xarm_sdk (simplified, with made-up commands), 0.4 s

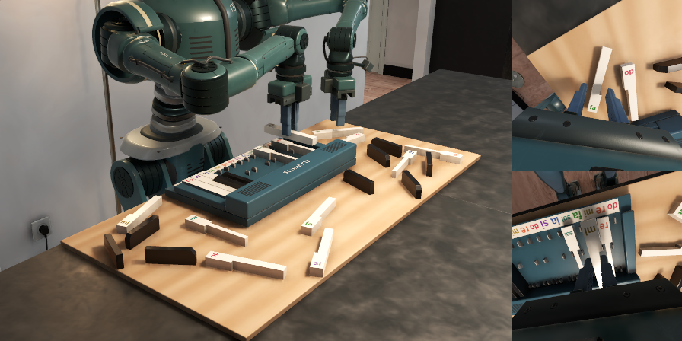R 335 8 98, 0 0 -100, 1 100 0, 15. L 327 236 60, -1 0 -100, 78 -62 -1, 35. Base. Camera 1138 -1120 587, -57 72 -40, 78 62 -1
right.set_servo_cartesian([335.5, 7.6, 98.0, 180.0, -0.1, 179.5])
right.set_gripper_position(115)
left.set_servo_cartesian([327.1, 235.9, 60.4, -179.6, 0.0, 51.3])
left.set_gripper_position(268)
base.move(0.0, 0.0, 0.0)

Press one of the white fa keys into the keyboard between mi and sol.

right.set_servo_cartesian([337.8, 7.2, 92.0, 179.9, 0.0, 179.4])
right.set_gripper_position(0)
left.set_servo_cartesian([329.0, 235.6, 52.8, -179.6, -0.1, 51.2])
base.move(-0.2, 0.2, 0.0)
